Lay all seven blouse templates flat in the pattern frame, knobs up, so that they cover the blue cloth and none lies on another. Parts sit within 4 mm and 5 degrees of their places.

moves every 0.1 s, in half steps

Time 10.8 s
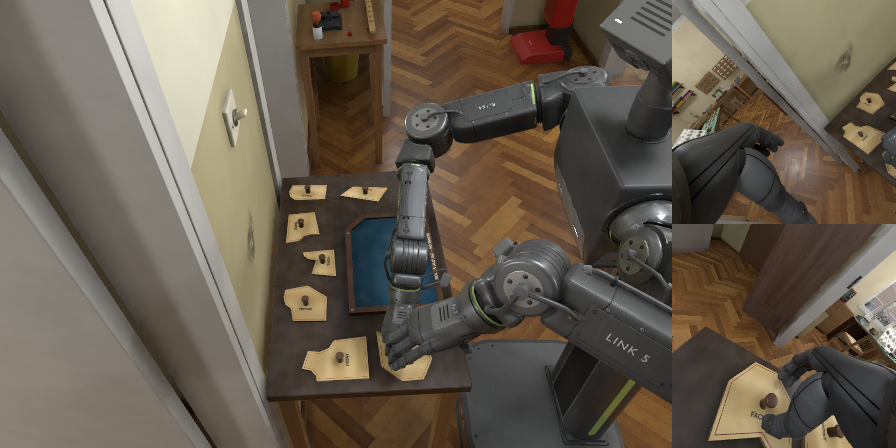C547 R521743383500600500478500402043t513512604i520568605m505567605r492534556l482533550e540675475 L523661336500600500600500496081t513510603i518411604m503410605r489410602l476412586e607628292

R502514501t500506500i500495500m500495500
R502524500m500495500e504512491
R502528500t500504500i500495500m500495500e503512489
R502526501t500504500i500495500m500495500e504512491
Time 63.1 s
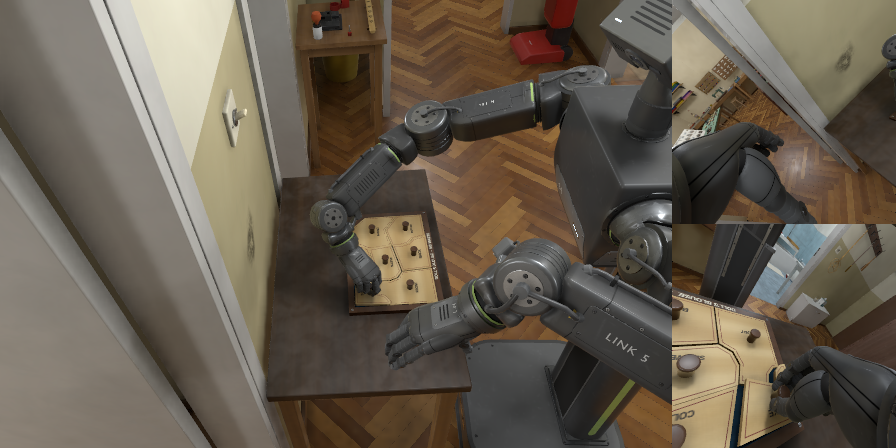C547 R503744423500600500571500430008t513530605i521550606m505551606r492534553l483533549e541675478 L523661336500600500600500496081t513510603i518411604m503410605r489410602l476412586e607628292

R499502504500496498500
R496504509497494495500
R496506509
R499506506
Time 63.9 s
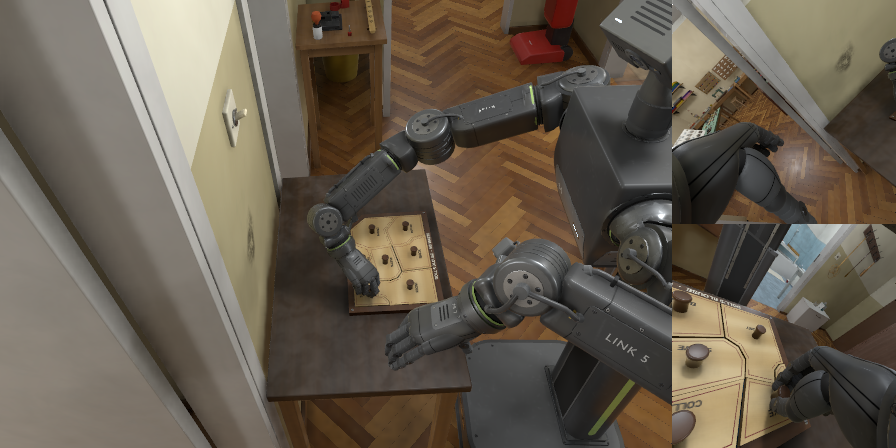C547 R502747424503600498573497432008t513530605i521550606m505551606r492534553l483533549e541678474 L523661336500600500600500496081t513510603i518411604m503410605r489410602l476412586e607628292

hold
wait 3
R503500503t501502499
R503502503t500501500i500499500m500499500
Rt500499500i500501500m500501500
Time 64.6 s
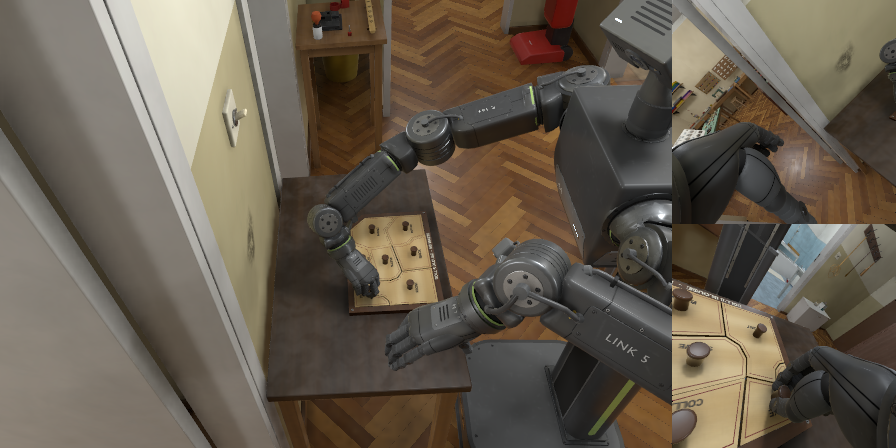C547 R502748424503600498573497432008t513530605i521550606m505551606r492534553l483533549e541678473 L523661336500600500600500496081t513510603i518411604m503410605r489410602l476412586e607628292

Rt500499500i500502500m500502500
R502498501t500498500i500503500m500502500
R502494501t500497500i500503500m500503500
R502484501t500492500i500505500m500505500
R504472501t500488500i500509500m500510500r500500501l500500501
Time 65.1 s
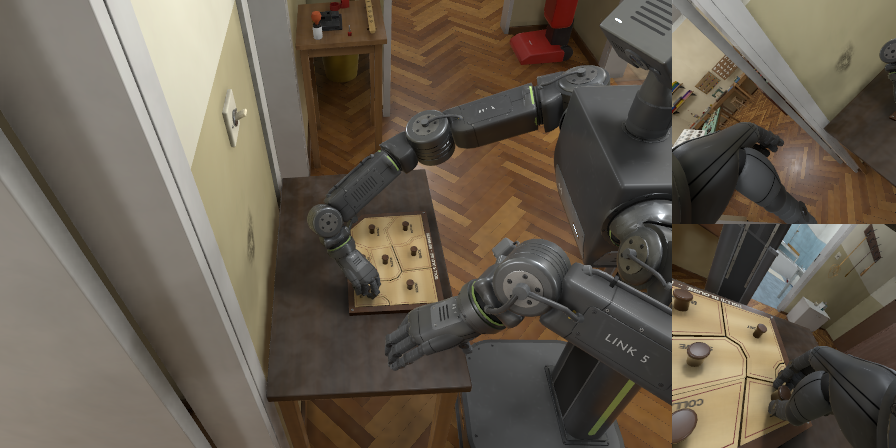C547 R502747424503600499573497432016t513526605i521554606m505556606r492534553l483533549e541678474 L523661336500600500600500496081t513510603i518411604m503410605r489410602l476412586e607628292

R505452503500504502500i499509500r500500502e491468529
R509436502500512502500m500504500e494454549
R519424503503536503500
R534418504502562501500
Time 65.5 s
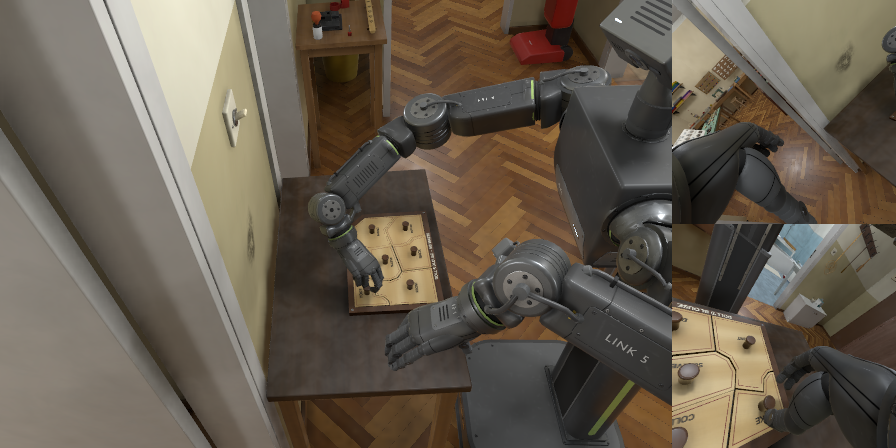C547 R503738424501600499568499426034t513517605i520563606m505563606r492534555l482533550e540671482 L523661336500600500600500496081t513510603i518411604m503410605r489410602l476412586e607628292

R546416503502584501500
R552418504500592502500e534424621
R544432502498576500500e530430587
R531452501496554499500
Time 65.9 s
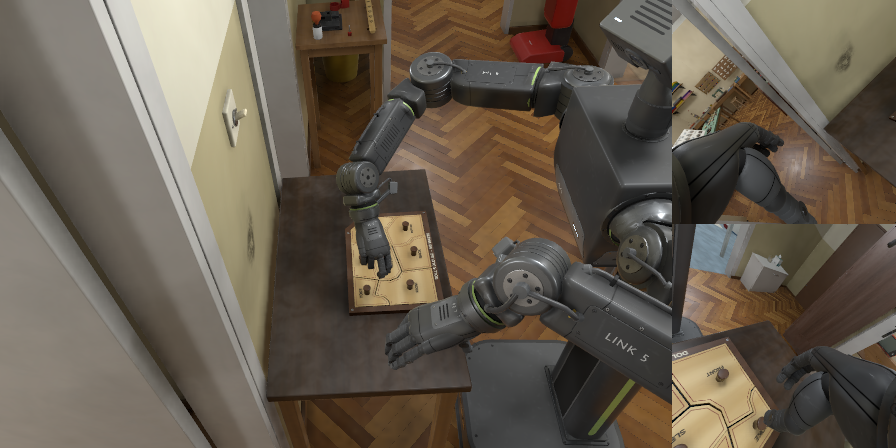C547 R511724425499600501524501403034t513516605i520563606m505563606r492534555l482533550e545658503 L523661337500600500600500496081t513510603i518411604m503410605r489410602l476412586e607628292

R516474500498528499500
hold
hold
hold
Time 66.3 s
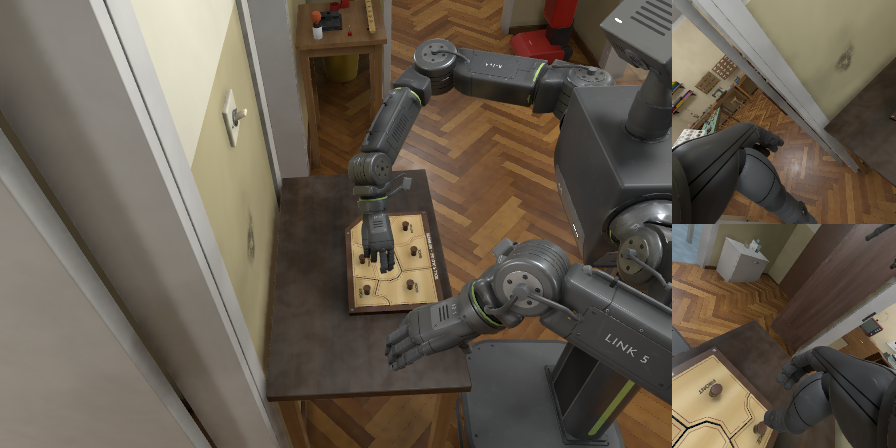C547 R512721425500600500512500401034t513516605i520563606m505563606r492534555l482533550e546655506 L523661336500600500600500496081t513510603i518411604m503410605r489410602l476412586e607628292

R502498501
hold
hold
hold
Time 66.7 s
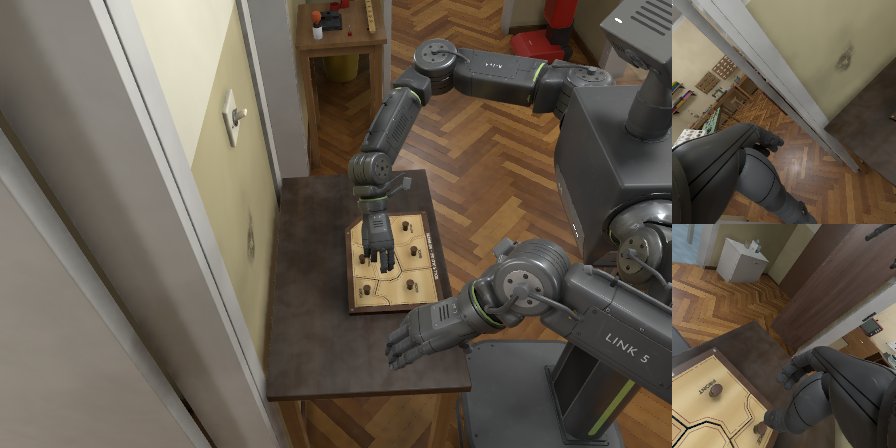C547 R512721425500600500512500401034t513516605i520563606m505563606r492534555l482533550e546655506 L523661336500600500600500496081t513510603i518411604m503410605r489410602l476412586e607628292

hold
hold
hold
hold
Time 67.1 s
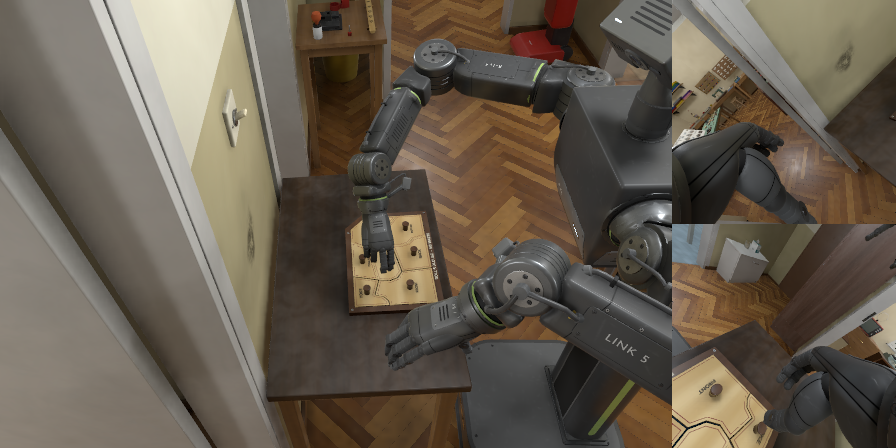C547 R512721424500600500512500401034t513516605i520563606m505563606r492534555l482533550e546655506 L523661336500600500600500496081t513510603i518411604m503410605r489410602l476412586e607628292

done
